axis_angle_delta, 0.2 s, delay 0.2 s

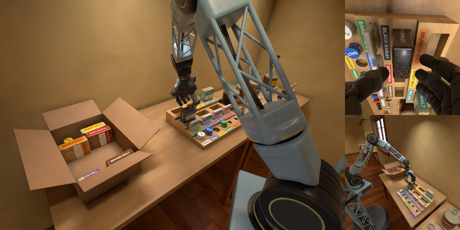R 486 -533 170, -12 -32 -94, 89 -46 4, 47, tips 0 -37 176, 30 38 178, 0 34 179, -30 39 178. Base. Camera 231 338 667, 32 -78 -54, -91 -40 5

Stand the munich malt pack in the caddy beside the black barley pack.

position: 0.1 0.0 0.8; rotation: 0.32 0.89 -0.32 0.2; gripper: 4.9; thumb: 0.0 0.0 0.0; index: 0.0 -0.4 0.0; middle: 0.0 0.1 0.0; ring: 0.0 -0.4 0.0
base: 0.0 0.0 0.0
